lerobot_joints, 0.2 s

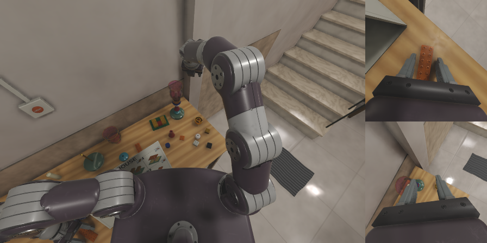R joints -18 31 8 80 148 -38 56, 616 -78 423, 52 -17 -84, -29 -96 1, 48. L joints 103 65 42 56 -27 45 -14, -75 473 18, -22 -46 -86, -91 42 1, 51. Torso joints 829. Base. Camera 10 1 911, 53 -2 -85, -3 -100 0
{"right_j1.pos": -18.4, "right_j2.pos": 31.2, "right_j3.pos": 7.9, "right_j4.pos": 79.7, "right_j5.pos": 148.4, "right_j6.pos": -37.8, "right_j7.pos": 56.1, "right_grip.pos": 51, "left_j1.pos": 102.5, "left_j2.pos": 64.8, "left_j3.pos": 42.2, "left_j4.pos": 56.5, "left_j5.pos": -26.6, "left_j6.pos": 44.8, "left_j7.pos": -13.7, "left_grip.pos": 55, "t1.pos": 829.4, "forward.pos": 0.0, "left.pos": 0.0, "turn_left.pos": 0.0}

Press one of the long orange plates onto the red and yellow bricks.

{"right_j1.pos": -18.4, "right_j2.pos": 31.2, "right_j3.pos": 7.9, "right_j4.pos": 79.7, "right_j5.pos": 148.3, "right_j6.pos": -37.9, "right_j7.pos": 56.1, "right_grip.pos": 51, "left_j1.pos": 102.4, "left_j2.pos": 64.7, "left_j3.pos": 42.3, "left_j4.pos": 56.6, "left_j5.pos": -26.5, "left_j6.pos": 44.7, "left_j7.pos": -13.6, "left_grip.pos": 55, "t1.pos": 829.4, "forward.pos": 0.1, "left.pos": 0.0, "turn_left.pos": 0.0}
